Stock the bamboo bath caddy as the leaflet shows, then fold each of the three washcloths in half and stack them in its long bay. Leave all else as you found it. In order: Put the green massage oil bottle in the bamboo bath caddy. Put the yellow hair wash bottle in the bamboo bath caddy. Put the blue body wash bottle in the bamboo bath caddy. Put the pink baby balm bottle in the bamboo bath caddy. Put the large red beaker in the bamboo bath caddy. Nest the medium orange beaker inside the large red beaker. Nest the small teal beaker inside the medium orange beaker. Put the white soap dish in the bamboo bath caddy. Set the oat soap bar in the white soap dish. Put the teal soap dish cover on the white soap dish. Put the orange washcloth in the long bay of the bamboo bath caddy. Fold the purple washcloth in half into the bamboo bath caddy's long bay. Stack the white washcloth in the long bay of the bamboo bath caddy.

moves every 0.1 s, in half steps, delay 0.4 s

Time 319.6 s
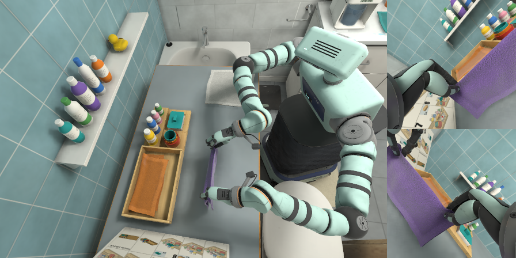C559 R500685333461592494409460486003t513534603i517548606m503551604e539662415 L493686285460592504591540491003t512471604i514458605m504453605e602679264

B524500500
B511500500
hold
hold
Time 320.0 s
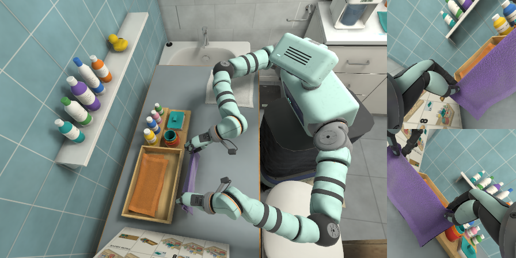C559 R480685329461592494409460486003t513534603i517548606m503551604e519661411 L473685282460592504591540491003t512471604i514458605m504453605e582678260

hold
hold
hold
hold
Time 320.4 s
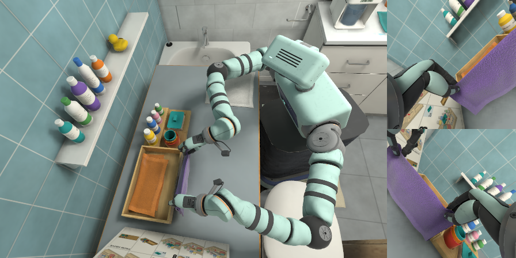C559 R477684328460592494410460486003t513534603i517548606m503551604e512661409 L470685281460591504591541491003t512471604i514458605m504453605e576678258

hold
hold
hold
hold
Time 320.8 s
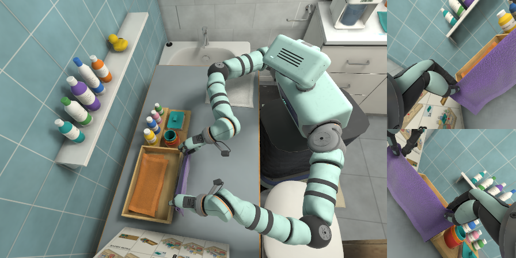C559 R476685328461592494409460486003t513534603i517548606m503551604e512661409 L469685281460592504591540491003t512471604i514458605m504453605e575678259

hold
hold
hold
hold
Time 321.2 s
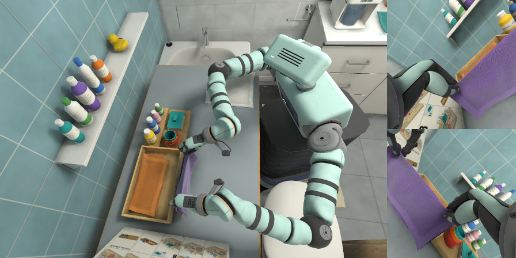C559 R476685328460592494409460486003t513534603i517548606m503551604e512661409 L469685281460591504591540491003t512471604i514458605m504453605e575678259

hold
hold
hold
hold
